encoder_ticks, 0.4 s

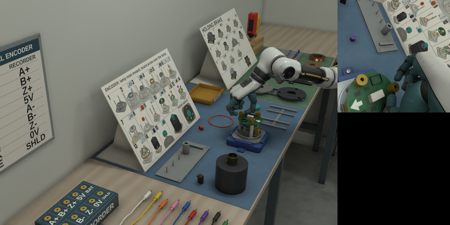R joints 17 23 92 16 -73 10, 529 -385 93, 0 -1 -100, 99 -16 0, 13, tips 16 27 107, 18 67 108, 7 44 71, -9 40 63, -21 40 56. Torso joints 453. Base. Camera 1256 756 797, -33 -82 -46, -93 37 0
2242,2308,3097,2234,1222,2160,13,16,27,107,18,67,108,7,44,71,-9,40,63,-21,40,56,453,0,0,2048

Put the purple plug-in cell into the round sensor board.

2264,2329,3148,2252,1153,2174,13,17,27,107,18,66,108,7,44,74,-9,40,65,-22,40,58,453,0,0,2048
